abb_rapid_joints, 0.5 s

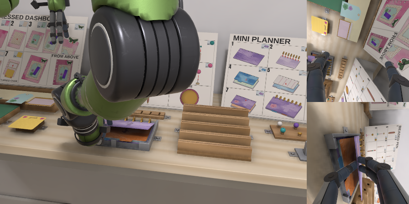R joints -46 -26 96 -23 -49 51, 384 -68 59, 92 13 -36, 36 5 93, 0, tips 0 -6 145, 12 6 146, -12 7 146. L joints -1 19 94 -10 -76 -157, 635 217 247, 0 -9 -100, 93 36 -3, 126, tips 0 75 145, 12 -74 147, -12 -74 147. Torso joints 772. Base. Camera -339 -434 434, 89 28 -35, 31 -95 3
T_ROB_R: MoveAbsJ [-46.2,-26.1,95.7,-23.4,-48.7,50.7], vmax, fine, tool0;
T_ROB_R: g_MoveTo 0.0;
T_ROB_R: Set_thumb [0.0,-6.4,145.1];
T_ROB_R: Set_index [11.5,6.5,146.0];
T_ROB_R: Set_middle [-11.5,6.7,145.8];
T_ROB_L: MoveAbsJ [-1.1,19.1,94.1,-10.3,-76.2,-157.0], vmax, fine, tool0;
T_ROB_L: g_MoveTo 126.1;
T_ROB_L: Set_thumb [0.0,75.2,145.4];
T_ROB_L: Set_index [11.5,-74.1,146.5];
T_ROB_L: Set_middle [-11.5,-74.1,146.5];
Set_torso [771.6];
Set_base [0.0,0.0,0.0];

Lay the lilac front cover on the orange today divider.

T_ROB_R: MoveAbsJ [-32.4,-16.5,100.4,0.6,-85.7,24.4], vmax, fine, tool0;
T_ROB_R: Set_thumb [0.0,-1.9,143.5];
T_ROB_R: Set_index [11.5,1.6,144.5];
T_ROB_R: Set_middle [-11.5,2.0,143.5];
T_ROB_L: MoveAbsJ [-1.1,19.3,93.9,-10.3,-76.1,-157.0], vmax, fine, tool0;
Set_base [0.1,0.0,0.0];
